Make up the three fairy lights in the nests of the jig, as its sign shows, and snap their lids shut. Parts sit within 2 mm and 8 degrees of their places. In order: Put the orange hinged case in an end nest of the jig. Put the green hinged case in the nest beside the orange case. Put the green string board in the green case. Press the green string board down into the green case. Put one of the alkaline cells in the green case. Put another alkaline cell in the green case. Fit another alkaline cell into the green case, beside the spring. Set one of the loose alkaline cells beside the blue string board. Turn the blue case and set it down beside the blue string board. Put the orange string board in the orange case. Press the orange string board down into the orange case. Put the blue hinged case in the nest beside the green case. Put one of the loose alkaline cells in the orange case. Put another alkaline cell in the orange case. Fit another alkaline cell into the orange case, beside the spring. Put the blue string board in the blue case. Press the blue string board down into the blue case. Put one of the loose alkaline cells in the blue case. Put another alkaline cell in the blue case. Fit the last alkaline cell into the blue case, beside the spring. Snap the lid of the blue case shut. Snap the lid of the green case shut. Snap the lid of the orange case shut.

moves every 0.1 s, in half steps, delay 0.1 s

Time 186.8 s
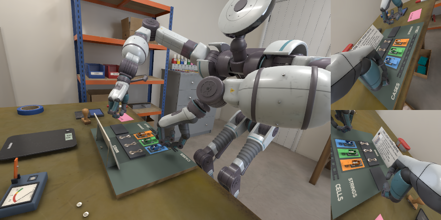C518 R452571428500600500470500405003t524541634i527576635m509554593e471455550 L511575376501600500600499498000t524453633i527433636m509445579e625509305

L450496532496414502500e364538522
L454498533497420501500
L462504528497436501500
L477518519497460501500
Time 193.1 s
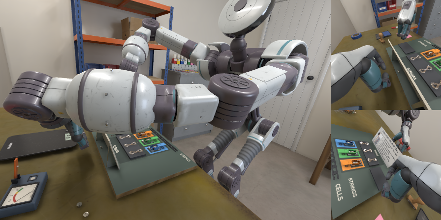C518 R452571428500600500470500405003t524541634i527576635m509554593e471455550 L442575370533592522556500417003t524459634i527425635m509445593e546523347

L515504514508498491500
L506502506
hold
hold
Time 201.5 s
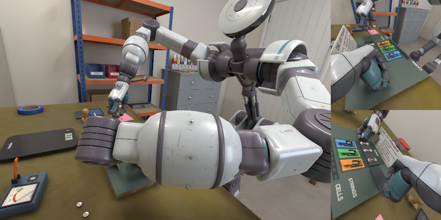C518 R452571428500600500470500405003t524541634i527576635m509554593e471455550 L495583358551583523541500409003t524459633i527425635m508445593e585533320

hold
Lt500497500i500503500
Lt500495500i500504500
Li500504500
Lt500496500i500505500
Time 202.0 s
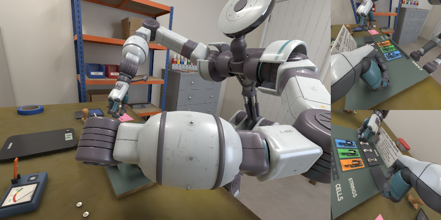C518 R452571428500600500470500405003t524541634i527576635m509554593e471455550 L495583358551583523541500409000t524454633i527428635m508445593e585533320

Lt500497500
Lt500500499i500501499
Lt501498498i501503498m500500498
Lt501495497i501505497m500501496
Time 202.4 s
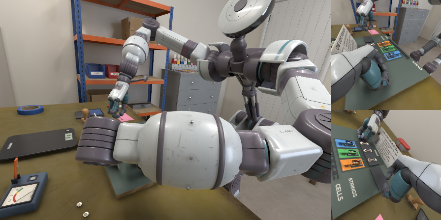C518 R452571428500600500470500405003t524541634i527576635m509554593e471455550 L495583358551583523541500409000t524454633i527429635m508445592e585533320

Lt501494497i501505497
Lt500495498i500504498m500500496
Lt500497499i500503499m500500496
Lm500500496
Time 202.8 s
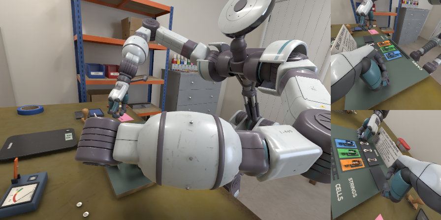C518 R452571428500600500470500405003t524541634i527576635m509554593e471455550 L495583358551583523541500409000t524454633i527429635m508446587e585533320

Lm500500496
L500498500499500502500m500500497
L500492500497500505500
L500484500492500521500m500499498e528484482
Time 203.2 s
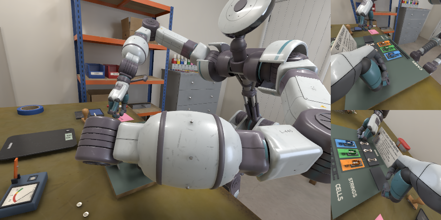C518 R452571428500600500470500405003t524541634i527576635m509554593e471455550 L495583358550584522541499409000t524454633i527429636m508446583e586533320

L503480499482500541500e562478468
L504482500478500552500e579480464
L504486500480500548500t501496498i501504498m500500499
L502492501487500532500m500500498
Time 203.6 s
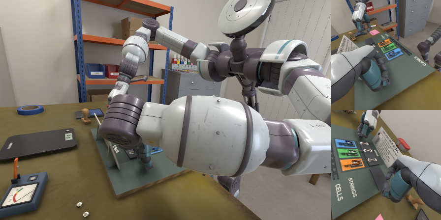C518 R452571428500600500470500405003t524541634i527576635m509554593e471455550 L495580357523597509541499409000t524454633i527429636m508445581e599529314

L500498500495500516500
Lt500497499i500503498m500499498
Lm501500500
Lm500500501
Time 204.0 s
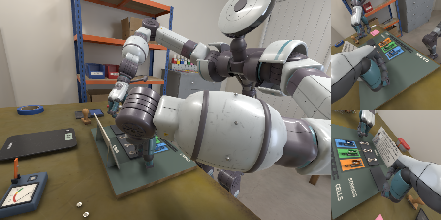C518 R452571428500600500470500405003t524541634i527576635m509554593e471455550 L494579357516599507541500409000t524454633i527429635m509444579e602529313

hold
Lm500500502
L500498500
hold
hold
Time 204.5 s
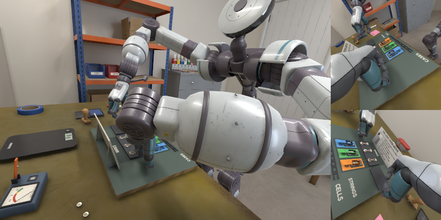C518 R452571428500600500470500405003t524541634i527576635m509554593e471455550 L494579357516598507541500409000t524454633i527430635m509445582e602529313

hold
L503498502491500515500
L507496504482500533500
L513494506471500559500e601494477
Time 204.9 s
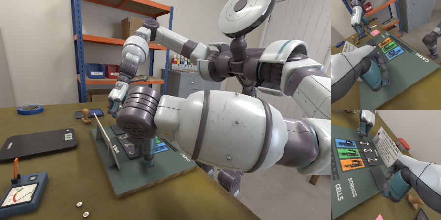C518 R452571428500600500470500405003t524541634i527576635m509554593e471455550 L494579357510600503541499409000t524454633i527430635m509445582e607529312

L515496507462502580500t501496498i501504498m500500499e633496478
L516502508458502592500t501495498i501505498m500500498
L512508507461502594500t501494497
L509510505471502578500i501506497m500500498
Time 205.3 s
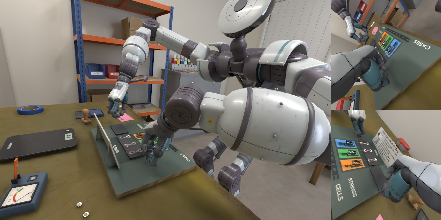C518 R452571428500600500470500405003t524541634i527576635m509554593e471455550 L494579357458588477542496409000t524454633i527430635m509445580e634530309

L505510503482504557500t501493496i501507496
L502506501490502531500t501493497
hold
L500500500t501494497i501506497
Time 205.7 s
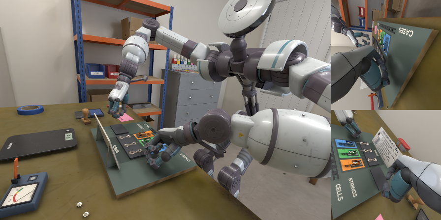C518 R452571428500600500470500405003t524541634i527576635m509554593e471455550 L494579357431565468541499409000t524454633i527429636m509445579e645534310

Lt501496498i501504498
L500500500502502497500t501497498m500500501
L498500499508500484500
L495500497514500466500t500497499m500500502
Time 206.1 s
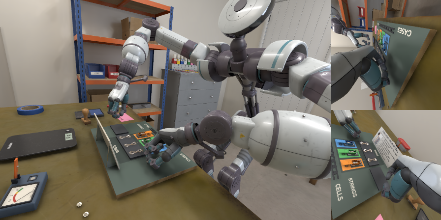C518 R452571428500600500470500405003t524541634i527576635m509554593e471455550 L494579358432567469541500409000t525454633i527429636m509445579e644533310

L490498494524500442500
L485498493535500420500t501495498i501505497e378476493
L483498494542500409500t501494497m500500499e351480502
L483502497542500404500t501493497i501506497e337492517
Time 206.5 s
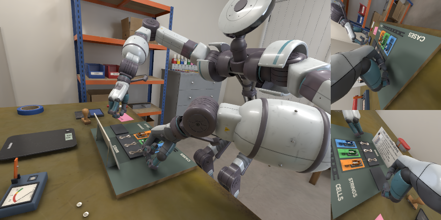C518 R452571428500600500470500405003t524541634i527576635m509554593e471455550 L494580357467593485541500409000t524454634i527430635m509445581e622529309

L484504495541500403500m500500498e333498531
L486506496541500403500t501492496i501507496e332504545
L486508496541500403500e340512559
L488514497539500406500e347522570
